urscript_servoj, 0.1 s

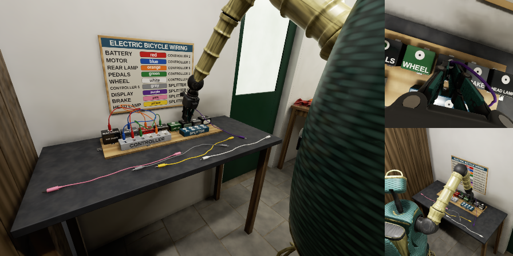R joints 133 17 -3 103 -53 -13 57, 803 -403 80, 33 -11 -94, -37 -93 -2, 11. Torso joints 657. Base. Camera 194 378 408, 54 -75 -37, -80 -59 3
servoj([2.3215, 0.2927, -0.0528, 1.7992, -0.9289, -0.2195, 0.9883])
rq_move(229)
set_torso([0.657])
set_base([0.000, 0.000, 0.0000])

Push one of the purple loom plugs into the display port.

servoj([2.3239, 0.2950, -0.0506, 1.8000, -0.9285, -0.2216, 0.9865])
rq_move(206)
